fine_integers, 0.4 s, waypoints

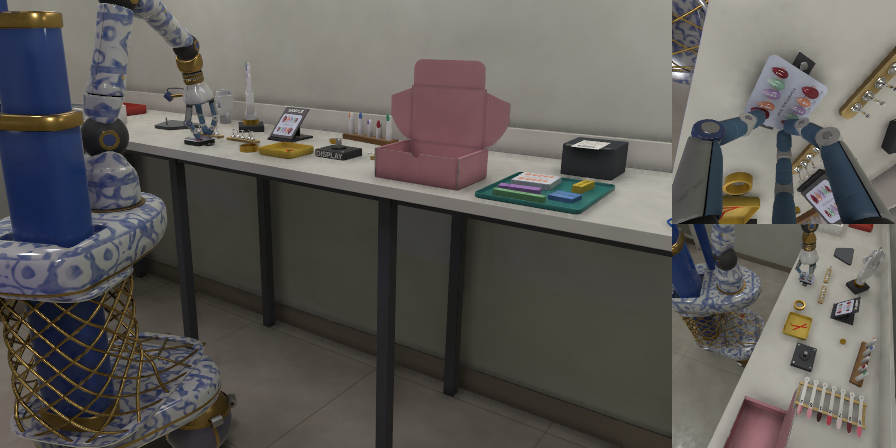R 472 -70 842, 18 -8 -98, 90 -39 20, 17, tips 0 -33 147, 7 4 147, -7 4 147. Base. Camera -1297 -922 1153, 92 24 -30, 24 -97 -1
47171,-6952,84213,24829,16216,1640,1703,0,-3262,14675,712,408,14676,-747,448,14655,0,0,0

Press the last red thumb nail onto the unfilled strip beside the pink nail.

47167,-6939,84088,24933,16279,1548,2107,0,-4067,14560,657,413,14661,-729,422,14655,0,4,0
